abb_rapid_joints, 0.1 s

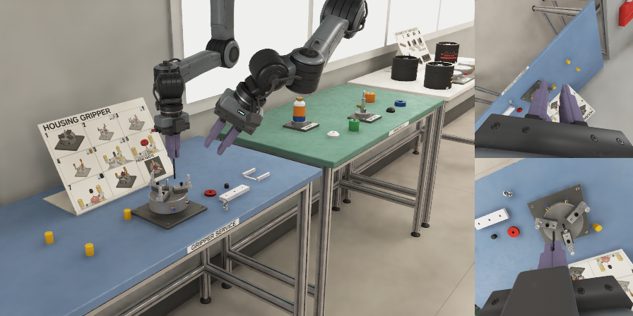R joints -10 0 15 98 -50 -86 -26, 353 -283 186, 2 0 -100, 88 -47 2, 4. L joints 53 -10 12 26 -52 -65 -110, 650 -19 346, 5 -57 -82, 32 -77 55, 22. Torso joints 782. Base. Camera 1638 402 727, -87 -33 -36, -35 94 -1
T_ROB_R: MoveAbsJ [-9.6,0.0,15.1,98.1,-50.3,-86.4,-26.3], vmax, fine, tool0;
T_ROB_R: g_MoveTo 4.4;
T_ROB_L: MoveAbsJ [53.0,-10.3,11.7,25.8,-52.1,-65.5,-109.5], vmax, fine, tool0;
T_ROB_L: g_MoveTo 22.5;
Set_torso [782.0];
Set_base [0.0,0.0,0.0];

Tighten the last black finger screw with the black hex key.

T_ROB_R: MoveAbsJ [-7.6,0.9,15.6,96.2,-63.6,-85.9,-41.4], vmax, fine, tool0;
T_ROB_R: g_MoveTo 4.1;
